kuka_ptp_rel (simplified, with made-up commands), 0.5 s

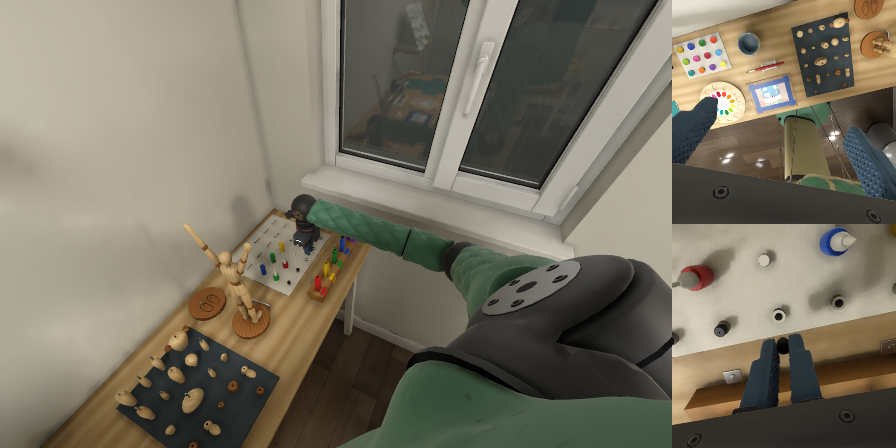R joints 26 42 -36 92 48 -91 0, 744 -383 850, 0 0 -100, 47 -88 0, 10. L joints 145 61 -114 120 123 -99 56, 563 310 1550, 0 0 -100, 0 -100 0, 110. Torso joints 889. Base. Head -37 43. Camera 129 -48 1652, 58 -43 -69, -60 -80 1

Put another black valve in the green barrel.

R: PTP_REL {A1 -5.30, A2 9.34, A3 5.37, A4 11.25, A5 6.09, A6 -2.40, A7 2.13}
R: GRIP(0.2)
L: PTP_REL {A1 -0.11, A2 -0.08, A3 -0.05, A4 -0.16, A5 -0.05, A6 0.03, A7 -0.11}
